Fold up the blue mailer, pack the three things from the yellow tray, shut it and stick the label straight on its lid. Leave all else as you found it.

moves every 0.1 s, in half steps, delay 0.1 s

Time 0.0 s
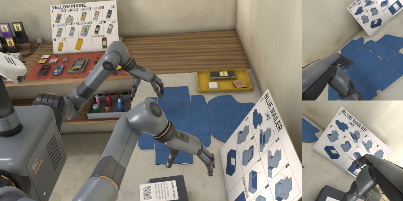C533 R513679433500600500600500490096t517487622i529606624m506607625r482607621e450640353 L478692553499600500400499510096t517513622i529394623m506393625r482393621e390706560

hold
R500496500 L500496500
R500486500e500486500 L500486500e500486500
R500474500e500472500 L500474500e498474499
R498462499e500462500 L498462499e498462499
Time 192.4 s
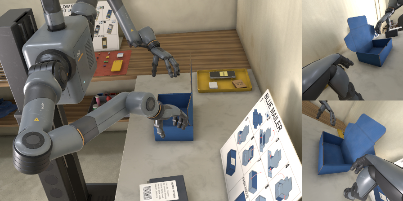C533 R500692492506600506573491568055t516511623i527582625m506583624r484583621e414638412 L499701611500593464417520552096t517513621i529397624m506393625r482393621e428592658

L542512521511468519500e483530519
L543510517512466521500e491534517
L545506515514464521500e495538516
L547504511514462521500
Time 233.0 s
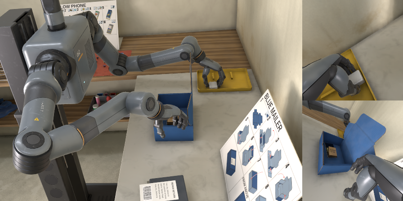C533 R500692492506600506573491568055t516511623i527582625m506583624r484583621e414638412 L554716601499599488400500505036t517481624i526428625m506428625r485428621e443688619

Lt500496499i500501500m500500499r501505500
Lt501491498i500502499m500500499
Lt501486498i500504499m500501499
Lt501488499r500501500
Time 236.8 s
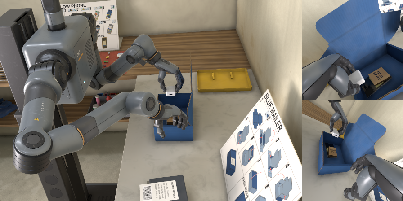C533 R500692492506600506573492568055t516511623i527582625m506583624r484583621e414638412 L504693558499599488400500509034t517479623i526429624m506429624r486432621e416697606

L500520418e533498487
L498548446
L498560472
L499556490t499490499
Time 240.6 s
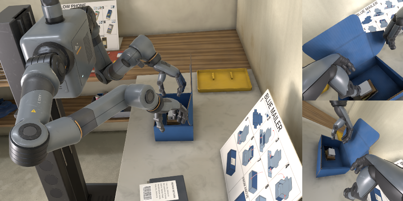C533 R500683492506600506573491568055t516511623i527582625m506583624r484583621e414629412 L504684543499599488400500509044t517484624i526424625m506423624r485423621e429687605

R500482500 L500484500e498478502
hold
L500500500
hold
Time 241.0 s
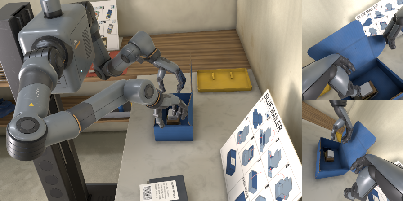C533 R500681492506600506573491568055t516511623i527582625m506583624r484583621e414627412 L504682543499599488400500509044t517484624i526424625m506423624r485423621e429685605

hold
hold
B493500500
B478500500
B463500500
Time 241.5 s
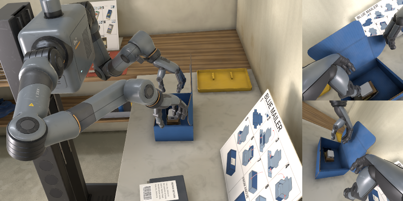C533 R500681492506600506573492568055t516511623i527582625m506583624r484583621e413627412 L504682543499599488400500509044t517484624i526424625m506423624r485423621e428685605

B455500500
B457500500
B467500500
B484500500
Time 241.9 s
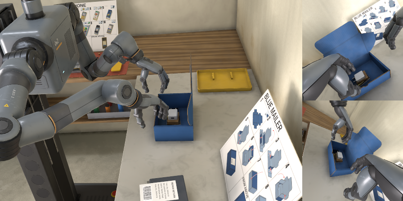C533 R481680493507600506573491568055t516511623i527582625m506583624r484583621e396627413 L485681544499599488400501509044t517484624i526424625m506423624r485423621e411685607

hold
hold
hold
hold
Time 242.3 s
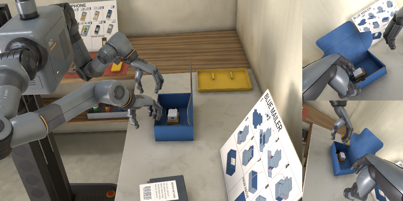C533 R479681493506600506573492568055t516511623i527582625m506583624r484583621e392627413 L482682544499599488400500509044t517484624i526424625m506423624r485423621e407685607

hold
hold
hold
R502502500
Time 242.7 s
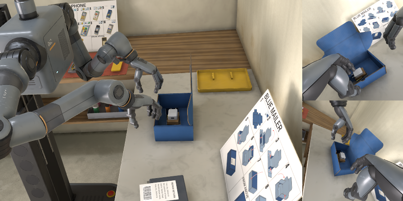C533 R478680494507600506573491568055t516511623i527582625m506583624r484583621e392627413 L481681544499599488400500509044t517484624i526424625m506423624r485423621e407685607

hold
Li500499500
Lt510495501i501492500m500497501
Lt537477495i502476498m500480503r499491501
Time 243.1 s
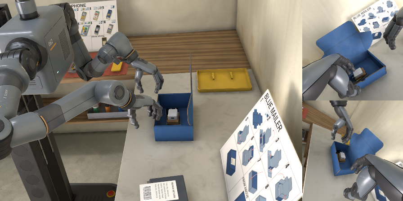C533 R478681494506600506573491568055t516511623i527582625m506583624r484583621e392627413 L482682544499599488400500509044t517484624i526423625m506423624r485423621e407685607

Lt551455481i505454487m500455498r498475501
Lt540439464i505451479m500440484r495449488
Lt505436456i504465479m500454480r495448478
Lr496464478
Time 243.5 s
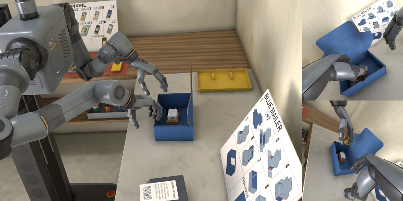C533 R478681494506600506573491568055t516511623i527582625m506583624r484583621e392627413 L482682544499599488400500509048t572442606i531378614m506377623r482393621e407685607

Lt486480486i501492492m500490491
Lt496495497i501494494m500493493r499494494
Lt495496498m500494494
Rt510505502i501507500m500502501
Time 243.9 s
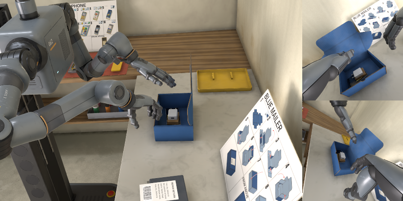C533 R478681494506600506573491568055t516511623i527582625m506583624r484583621e392627413 L482682544499599488400500509028t562399575i533359598m506351605r478357599e407685607

Rt538525497i502520498m500513501r499508501 Lr500499499
Rt553548482i504541487m500543496r498522499 Lt499500500
Rt542565463i505548475m500560482r496541491 Lt501500500
Rt505568455i504533480m500550477r495546481 Lt499500500
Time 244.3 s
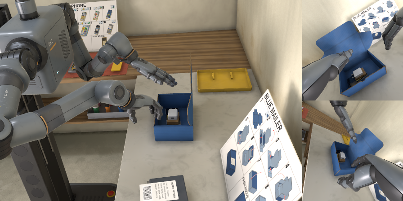C533 R478681494506600506573491568053t556534620i529606622m506602626r483593622e392627413 L482682544499599488400500509028t558397574i533357596m506347602r478356597e407685607

Rt486546469m500526482 Lt499500500
Rt484521486i501507493m500510491
Rt490507497i500503496r499509491
Rt495503498
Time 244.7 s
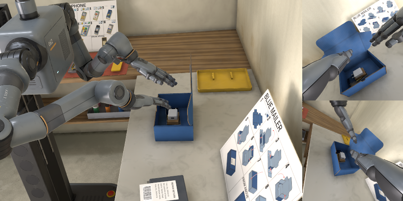C533 R478681494506600506573491568029t563600576i533640600m506652603r479638603e392627413 L482682544499599488400500509028t558397574i533357596m506347602r478356597e407685607

R501506508506502494500i500501498m500501498 L505494510499508492500
R499514516513504485500 L510486521497520484500
R498518522516504479500i500501499 L512480529495526480500
R496516524518504479500m500501498 L510480529494526478500
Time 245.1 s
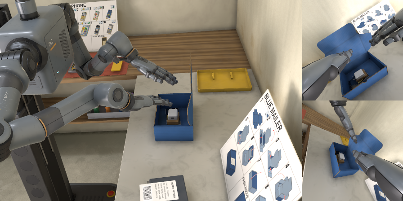C533 R478682495512599510573485566027t558603574i533642597m506652603r478644597e389630414 L483680546504599487401506516028t558397574i533357596m506347602r478356597e405684611

R498518524518504479500m500501498 L512482529496526478500
R500520522516504479500m500502497 L514482529496526478500
R500520522516504479500 L512482527494526478500
R498520522516504479500m500503496 L512482527494526478500
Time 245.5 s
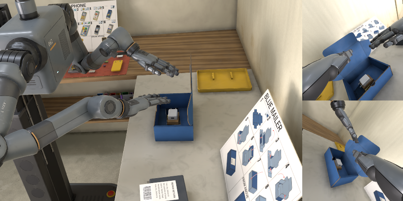C533 R478686501530593524571462560026t558603574i533643597m506650605r478644597e377647421 L487676553517597481410524537028t558397574i533357596m506347602r478356597e398681625

R498520522516504479500 L512480529496526478500e472486530
R498520522517504481500 L514482531496524478500e462510477
R498520522519504481500 L516482531496524478500e460524443
R500520522518504479500 L516484527496524480500e476512470
